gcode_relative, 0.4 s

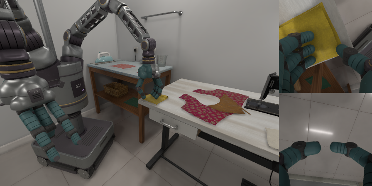R 477 -567 181, 0 -1 -100, 96 -28 0, 20, tips 0 -26 208, 37 164 206, 0 23 211, -37 164 206. L 778 -1 134, 2 1 -100, -82 -57 -3, 54, tips 0 43 232, 37 -40 234, 0 -40 234, -37 -40 234. Camera 943 -834 514, -25 88 -39, 96 27 -2

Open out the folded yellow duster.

T1 G91 G1 X0.0 Y0.0 Z0.0 A0.0 B0.0 C0.0 S20.8
T2 G91 G1 X4.4 Y2.7 Z-1.1 A0.0 B0.0 C0.0 S69.9
T2 M100 (thumb) 0.0 7.4 -0.6
T2 M100 (index) 0.0 -4.2 0.1
T2 M100 (middle) 0.0 -4.2 0.1
T2 M100 (ring) 0.0 -5.4 0.1
